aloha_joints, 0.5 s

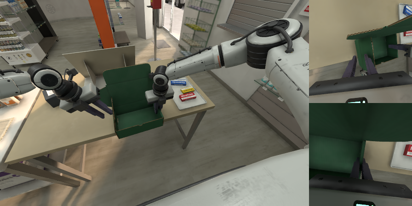R joints 99 26 -126 88 95 -56 57, 524 -158 843, 11 0 -99, 3 -100 0, 9. L joints 98 38 -108 95 102 -56 54, 514 102 931, 12 -34 -93, 0 -94 34, 32. Torso joints 390. Base. Head -17 48. Camera 145 -23 1357, 64 -19 -74, -29 -96 0
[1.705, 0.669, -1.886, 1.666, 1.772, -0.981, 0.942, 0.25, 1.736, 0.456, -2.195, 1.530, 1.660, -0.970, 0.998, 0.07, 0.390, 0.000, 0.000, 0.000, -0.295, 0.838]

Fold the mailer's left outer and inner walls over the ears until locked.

[1.648, 0.600, -1.893, 1.619, 1.736, -0.942, 0.973, 0.27, 1.727, 0.454, -2.194, 1.521, 1.667, -0.969, 0.988, 0.03, 0.390, 0.000, 0.000, 0.000, -0.293, 0.836]
